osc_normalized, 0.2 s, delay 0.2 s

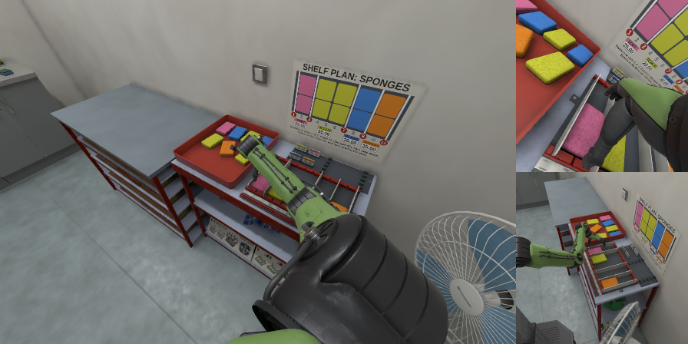R 495 -548 86, -6 2 -100, 12 -99 -2, 96, tips 15 -22 118, 21 115 119, 4 116 120, -12 116 117. Base. Head -49 46. Camera 103 -61 716, 46 -52 -72, -75 -66 0

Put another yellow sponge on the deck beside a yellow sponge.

[0.018, 0.000, -0.012, 0.001, 0.007, 0.000, -1.00, 0.000, 0.000, 0.000, 0.000, 0.000, 0.000, 0.000, 0.000, 0.000, 0.000, 0.000, 0.000, 0.207, -0.001, -0.021, 0.000, 0.000]
